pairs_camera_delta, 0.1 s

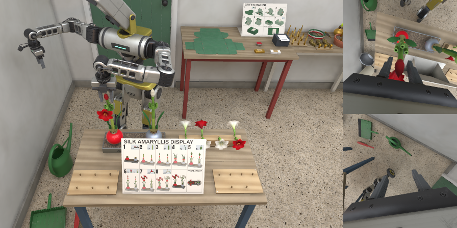R -859 -331 1758, -3 73 68, -63 -54 55, 64. L -323 -74 1330, -5 73 69, 100 2 6, 38. Base. Camera 1254, 3 -73 -68

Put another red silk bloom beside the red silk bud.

L: position x=+2 y=-23 z=-22 rotation rx=-0.4 ry=+0.8 rz=+1.0
